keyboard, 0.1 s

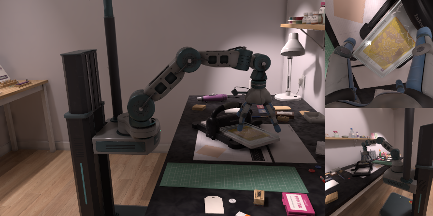R 384 426 1207, 0 100 1, 91 -1 42, 160, tips 0 -91 158, 120 0 142, 0 90 158, -116 0 145. Base. Camera 534, -1 27 96, 100 5 0

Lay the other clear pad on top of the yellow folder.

> r2 s1 index 1 0 0
